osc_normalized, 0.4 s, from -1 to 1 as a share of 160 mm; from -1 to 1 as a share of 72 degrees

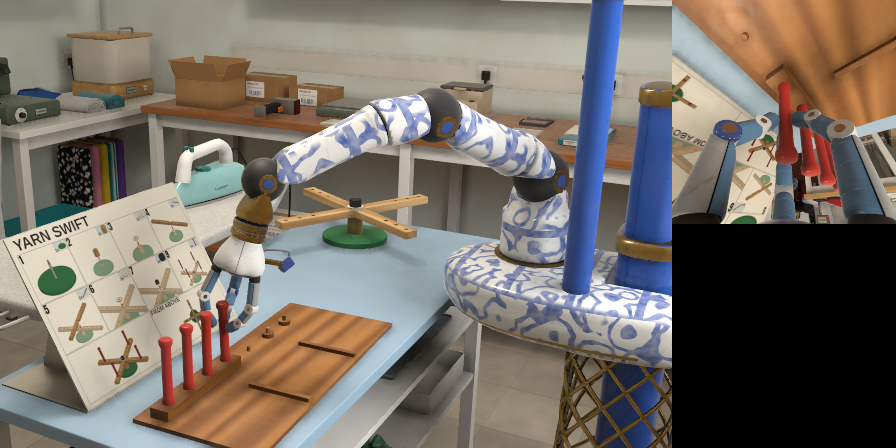R 444 569 882, 18 25 -95, -46 88 14, 18, tips 0 -15 147, 15 9 147, -15 9 147. Base. Camera -321 1633 1465, 44 -85 -30, -89 -46 2

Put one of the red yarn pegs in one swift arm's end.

[0.000, 0.000, 0.000, 0.000, 0.000, 0.000, 1.00, 0.000, 0.016, -0.007, -0.016, -0.009, -0.009, 0.039, -0.024, -0.010, 0.000, 0.000, 0.000]
